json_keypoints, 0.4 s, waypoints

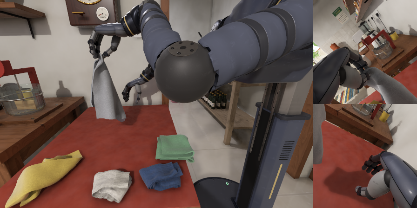R 546 -210 906, 15 15 -98, 98 -13 13, 44, tips 15 17 125, 21 76 126, 4 76 125, -12 76 121, -28 78 109. L 604 1 1148, 49 -8 -87, -86 15 -49, 0, tips 18 -44 121, 21 -60 125, 5 -58 125, -12 -54 121, -28 -55 109. Base. Camera 417 548 1161, -1 -94 -35, -100 2 -3
{"right": {"points": [527.0, -228.6, 1023.1, 514.1, -205.9, 901.7, 577.0, -214.5, 910.3], "thumb": [15.0, 17.1, 124.5], "index": [20.9, 76.0, 125.7], "middle": [4.2, 76.1, 125.1], "ring": [-12.0, 76.3, 121.1], "little": [-27.9, 78.4, 109.2]}, "left": {"points": [546.1, 10.3, 1252.8, 595.7, 2.2, 1143.3, 613.2, -0.9, 1153.4], "thumb": [17.8, -43.7, 121.0], "index": [21.0, -59.9, 125.3], "middle": [4.6, -58.4, 125.2], "ring": [-12.5, -53.6, 121.4], "little": [-27.8, -55.4, 109.5]}, "base": [0.0, 0.0, 0.000]}

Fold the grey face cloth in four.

{"right": {"points": [527.3, -227.5, 1024.6, 513.5, -202.5, 903.5, 578.5, -211.5, 912.3], "thumb": [15.0, 16.8, 124.6], "index": [20.9, 78.0, 125.7], "middle": [4.2, 78.1, 125.0], "ring": [-13.0, 78.3, 121.1], "little": [-27.9, 80.4, 109.2]}, "left": {"points": [546.0, 15.7, 1253.6, 595.3, 5.0, 1144.3, 612.3, 1.5, 1154.2], "thumb": [17.3, -54.5, 116.3], "index": [20.3, -47.9, 120.9], "middle": [4.8, -52.7, 122.7], "little": [-27.7, -55.3, 109.5]}}
